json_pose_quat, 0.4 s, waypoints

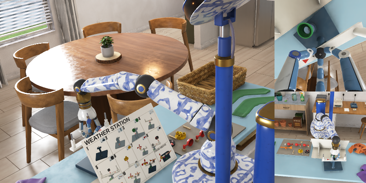R 651 202 156, -3 0 -100, 86 51 -2, 24, tips 0 -20 146, 18 9 146, -17 11 146. Base. Camera -583 975 1048, 67 -60 -43, -70 -71 -10
{"arm": {"position": [0.651, 0.202, 0.156], "rotation": [0.012, -0.497, -0.868, 0.006], "gripper": 0.024, "thumb": [0.000, -0.020, 0.146], "index": [0.018, 0.009, 0.146], "middle": [-0.017, 0.011, 0.146]}, "base": [0.000, 0.000, 0.000]}

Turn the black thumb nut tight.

{"arm": {"position": [0.651, 0.202, 0.158], "rotation": [0.010, -0.841, -0.542, 0.000], "gripper": 0.009, "thumb": [0.000, -0.003, 0.137], "index": [-0.005, -0.001, 0.133], "middle": [0.004, -0.002, 0.133]}}
